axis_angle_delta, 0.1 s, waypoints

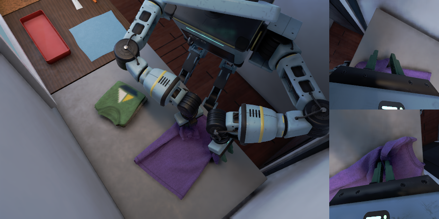R 424 105 804, -9 5 -99, -86 50 11, 9. L 485 309 870, 6 47 -88, 99 -14 -1, 34. Base. Camera 847 218 1827, -37 -21 -90, -54 84 2

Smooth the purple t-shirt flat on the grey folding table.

right position: 0.0 0.0 0.0; gripper: 0.6
left position: 0.0 0.0 0.0; rotation: 0.10 -0.93 0.36 0.5
base: 0.0 0.0 0.0
